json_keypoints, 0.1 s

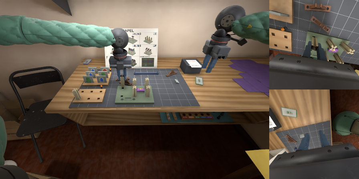R 706 -224 182, 1 0 -100, -97 -23 0, 34. L 641 203 103, 0 0 -100, 23 -97 0, 19. Camera 145 18 462, 74 17 -65, 22 -98 0
{"right": {"points": [704.9, -223.4, 301.9, 731.7, -217.8, 182.0, 679.3, -230.1, 181.8]}, "left": {"points": [641.9, 202.8, 223.5, 645.8, 183.9, 103.4, 637.0, 222.0, 103.5]}}

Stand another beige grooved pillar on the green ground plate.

{"right": {"points": [704.5, -222.9, 302.3, 731.4, -217.5, 182.4, 679.0, -229.8, 182.2]}, "left": {"points": [641.1, 204.2, 220.1, 643.0, 194.3, 100.2, 638.5, 213.9, 100.1]}}
